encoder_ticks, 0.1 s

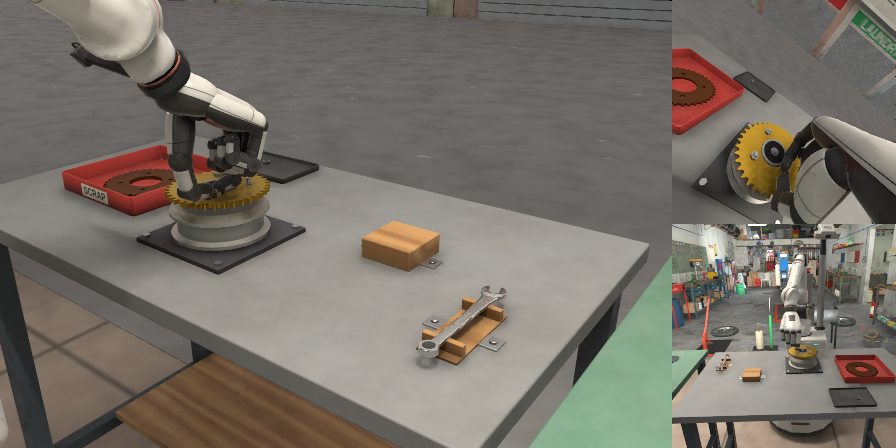R joints 10 -9 133 17 26 -38, 532 -24 80, 0 2 -100, 100 6 0, 0, tips 24 52 154, 27 80 156, 9 64 89, -14 60 80, -31 59 72. Torso joints 409. Base. Camera 18 -751 409, 66 64 -39, 69 -73 -1
2159,1942,3558,2239,2340,1615,0,24,52,154,27,80,156,9,64,89,-14,60,80,-31,59,72,409,0,0,2048

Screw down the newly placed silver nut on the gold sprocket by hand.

2129,1934,3566,2055,2312,1876,0,26,55,153,27,75,154,9,64,89,-14,61,79,-30,59,73,409,0,0,2048
